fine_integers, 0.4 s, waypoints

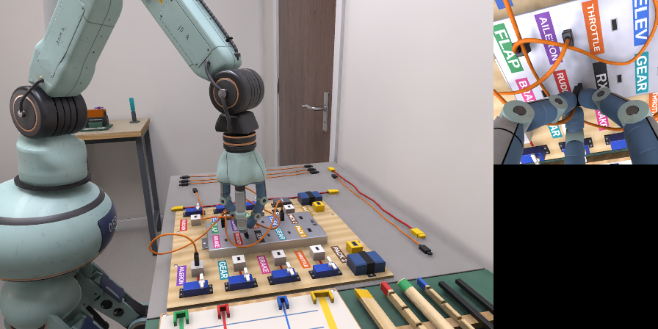R 380 -269 62, 0 -1 -100, 73 -68 0, 4, tips 0 -8 146, 10 6 148, -10 5 148. Base. Camera 302 -831 367, 15 94 -31, 98 -17 -4
38047,-26949,6230,28766,12492,-2,436,0,-789,14649,1017,580,14799,-996,452,14771,0,0,0

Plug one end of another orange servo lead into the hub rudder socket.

38898,-26567,6020,29104,11864,20,0,0,-954,14665,717,436,14683,470,196,14011,14,3,1
